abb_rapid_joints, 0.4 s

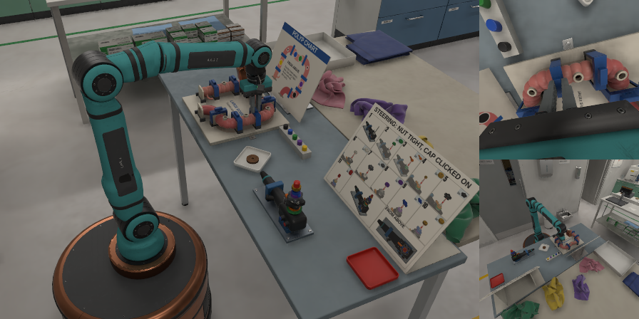R joints 10 -7 109 0 78 -80, 576 -92 939, 0 0 -100, -94 34 0, 11. Base. Camera -420 -1108 1848, 52 58 -63, 74 -67 0
MoveAbsJ [10.2,-6.7,108.8,0.2,77.9,-80.5], vmax, fine, tool0;
g_MoveTo 10.9;
Set_base [0.0,0.0,0.0];

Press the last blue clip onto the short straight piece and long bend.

MoveAbsJ [10.3,-6.8,108.5,0.1,78.4,-80.5], vmax, fine, tool0;
g_MoveTo 27.9;
